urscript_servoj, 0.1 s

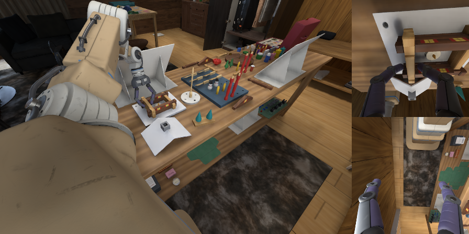R joints 148 16 -120 99 -71 50 78, 367 -177 305, 0 0 -100, 0 100 0, 126, tips 0 -74 146, 0 74 147. L joints 125 53 137 62 47 58 -29, 274 620 68, -2 -34 -94, 100 -4 0, 29, tips 0 23 146, 0 -23 146. Torso joints 439. Base. Head 55 45. Camera 73 69 537, 40 58 -71, 82 -57 0
servoj([2.5760, 0.2750, -2.0929, 1.7258, -1.2320, 0.8768, 1.3538]) # right
rq_move(0) # right
set_thumb([0.000, -0.074, 0.146]) # right
set_index([0.000, 0.074, 0.147]) # right
servoj([2.1768, 0.9256, 2.3833, 1.0868, 0.8240, 1.0103, -0.5117]) # left
rq_move(196) # left
set_thumb([0.000, 0.023, 0.146]) # left
set_index([0.000, -0.023, 0.146]) # left
set_torso([0.439])
set_base([0.000, 0.000, 0.0000])
set_head([0.9610, 0.7863])

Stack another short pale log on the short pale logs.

servoj([2.2034, 0.9098, 2.3518, 1.1057, 0.8320, 1.0082, -0.5089]) # left
set_base([0.000, 0.000, -0.0001])
